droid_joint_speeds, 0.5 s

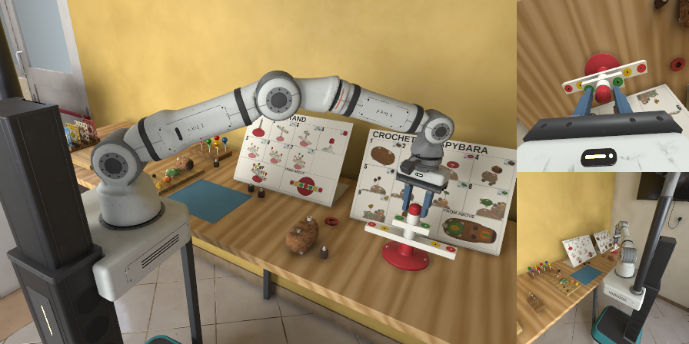R joints 60 63 44 0 73 136, 424 -641 154, -1 0 -100, 28 96 0, 38. Torso joints 558. Base. Camera -457 -675 631, 79 45 -43, 49 -87 -1

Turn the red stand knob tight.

[0.00, 0.00, 0.00, 0.00, 0.00, -2.08, 0.66, 0.000, 0.000, 0.000, 0.000]
